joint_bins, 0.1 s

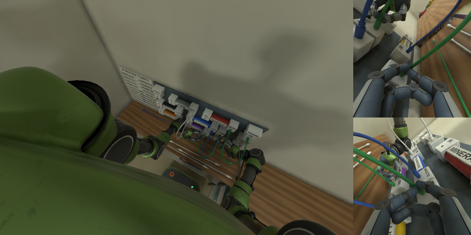R joints 14 -1 83 45 -98 -66, 474 -100 993, 36 92 -17, 52 -5 85, 0, tips 0 2 139, 12 15 146, -12 -21 98. L joints 0 9 50 49 -78 -71, 477 13 880, 32 -93 -19, -60 -4 -80, 0, tips 0 -2 142, 12 -12 144, -12 20 99. Torso joints 806. Base. Camera 81 31 1795, 44 24 -87, 49 -87 0

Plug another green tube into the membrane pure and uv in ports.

128 129 127 128 128 128 0 128 130 126 128 128 128 128 128 128 128 129 126 128 128 128 0 128 128 128 128 128 128 128 128 128 128 128 128 128
